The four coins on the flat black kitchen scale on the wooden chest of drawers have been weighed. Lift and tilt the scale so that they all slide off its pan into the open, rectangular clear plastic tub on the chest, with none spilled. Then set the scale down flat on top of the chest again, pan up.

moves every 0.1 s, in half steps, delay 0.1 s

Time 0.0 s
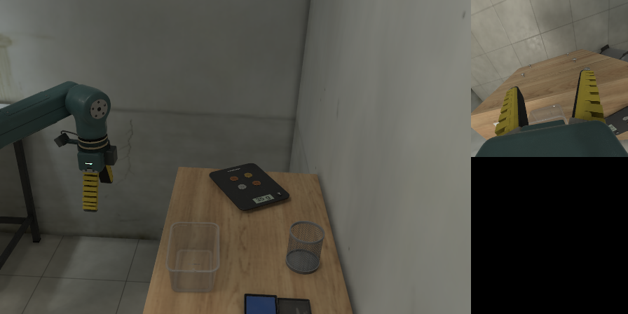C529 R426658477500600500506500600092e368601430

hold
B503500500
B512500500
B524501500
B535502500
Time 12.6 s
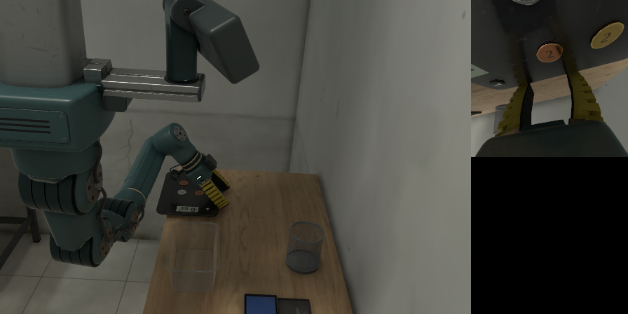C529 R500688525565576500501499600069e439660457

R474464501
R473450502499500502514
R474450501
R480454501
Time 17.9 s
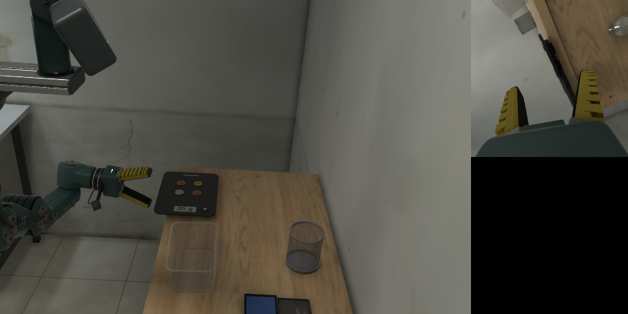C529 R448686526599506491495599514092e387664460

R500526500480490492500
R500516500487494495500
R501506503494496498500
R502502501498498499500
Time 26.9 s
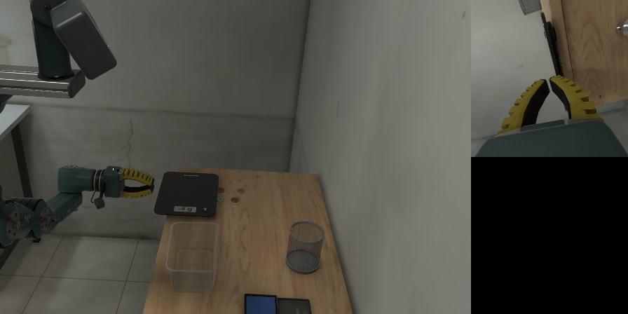C529 R448684532600507498493600500005e387666462

R522474504501500535500
R535482503501500535500
R545488505501500535500
R551492507499500534500
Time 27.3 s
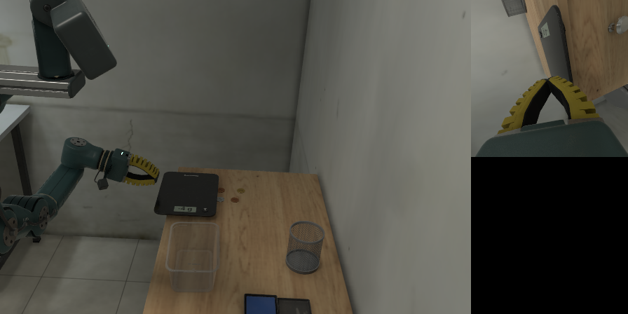C529 R453678533595533498467595501000e388663461

R551492507499500534500
R553494508501500535500
R557498507501500535500
R565504510502500533500
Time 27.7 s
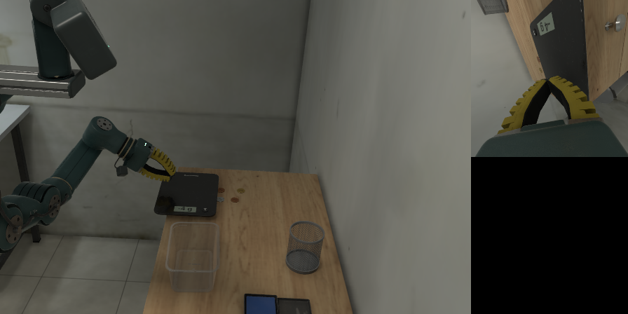C529 R464677534583556498444583501000e395656466

R569508510500500532500
R571508511501500530500
R566508513502500529500
R550506509500500522500
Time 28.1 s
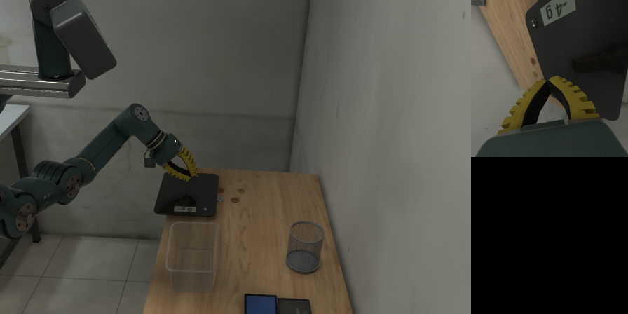C529 R479678536567574498426567502000e406645473

R533504504500500515500
R514502501501500509500
hold
R500500500
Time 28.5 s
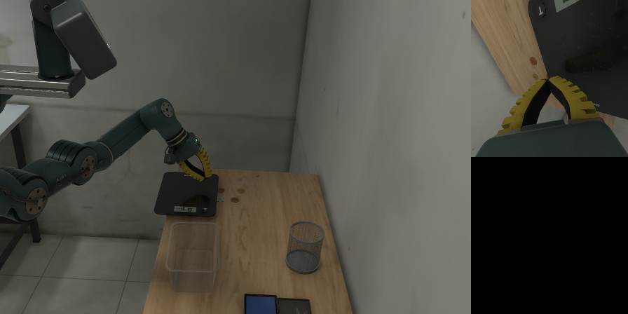C529 R487679538557582498418557502000e413636477

hold
B501500500
B510500500
B524500500
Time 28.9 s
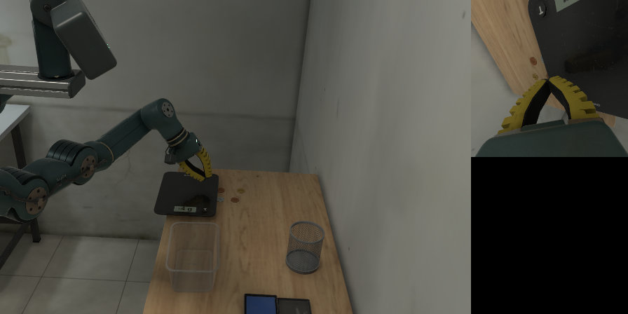C529 R487679538557582498418557502000e413636477

B539501500
B546501500
B543501500
B531501501
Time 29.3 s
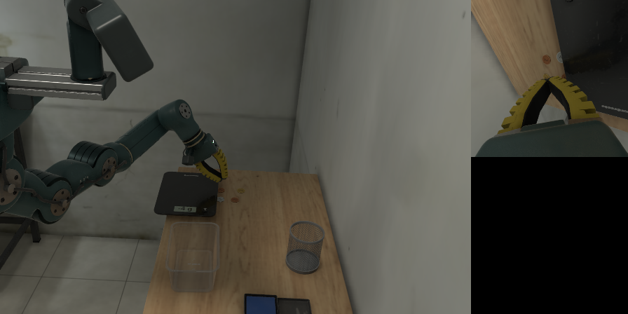C529 R501679537557582499418557502000e427636476

B514500501
hold
hold
hold
